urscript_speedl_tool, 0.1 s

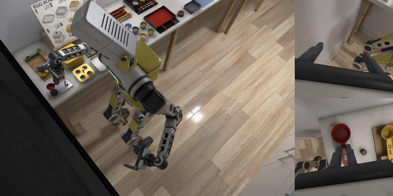R -480 1222 717, -22 95 -21, -71 -1 71, 16. L 11 1265 268, -77 57 28, 35 0 94, 110. Base. Camera 2070, 8 89 45, 100 -9 0

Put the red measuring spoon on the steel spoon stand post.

speedl(in_tool([-0.006, -0.017, 0.045, 0.06, 0.00, -0.02]), a=5) # right
rq_move(228) # right
speedl(in_tool([0.000, 0.000, 0.000, 0.00, 0.00, 0.00]), a=5) # left
rq_move(0) # left
set_base([0.000, 0.000, 0.00])
